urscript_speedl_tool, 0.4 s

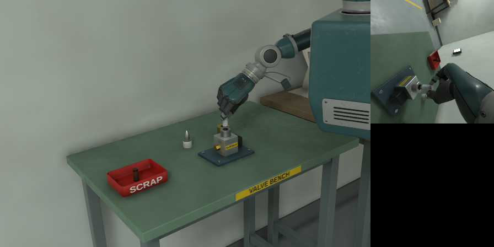R 101 469 1217, -38 88 30, -66 -3 -75, 3, tips 15 34 124, 16 60 125, 7 45 63, -10 43 56, -22 42 51. Base. Camera 604, -2 37 93, 100 6 0

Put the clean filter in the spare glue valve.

speedl(in_tool([0.009, 0.000, 0.019, 0.03, 0.02, -0.01]), a=5)
rq_move(254)
set_thumb([0.000, 0.000, 0.000])
set_index([0.000, 0.000, 0.000])
set_middle([0.000, 0.000, 0.000])
set_ring([0.000, 0.000, 0.000])
set_little([0.000, 0.000, 0.000])
set_base([0.000, 0.000, 0.000])
